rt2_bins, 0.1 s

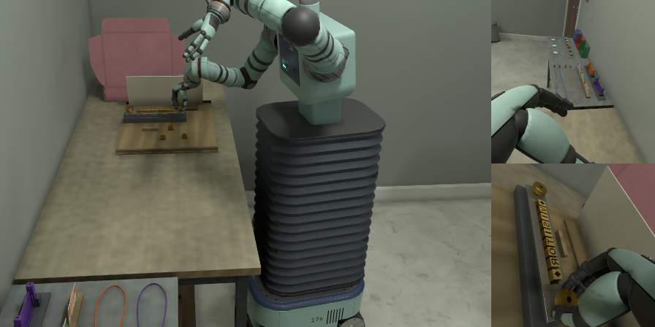R 413 -334 62, 1 0 -100, 55 -84 0, 18, tips 14 23 104, 18 54 105, 4 55 105. L 484 235 458, 76 -17 -63, -2 -97 24, 81, tips 13 10 103, 18 -89 104, 3 -89 105. Base. Camera 718 1663 860, -24 -85 -46, -96 26 2

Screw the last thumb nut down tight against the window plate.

0 127 128 129 128 128 128 244 128 127 128 128 128 128 128 130 129 128 128 128 128 128 128 0 128 128 128 128 128 128 128 128 128 128 128 128
